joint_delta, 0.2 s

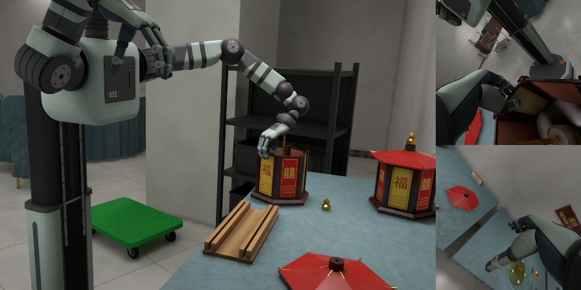R joints 157 -14 -68 113 -65 -22 -8, 428 -365 460, 0 0 -100, 100 0 0, 81, tips 13 -10 103, 18 89 104, 3 90 105, -11 90 102. L joints 109 33 10 61 -5 -83 -143, 477 337 165, -6 -6 -100, 59 80 -9, 19, tips 13 -23 104, 18 -55 105, 3 -55 105, -10 -56 102. Torso joints 836. Base. Camera 783 -920 487, -35 91 -22, 93 37 4

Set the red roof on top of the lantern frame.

R500500500501500500499500 L529501490515501491506501t500500500i500500500m500500500r500500500 B500500500
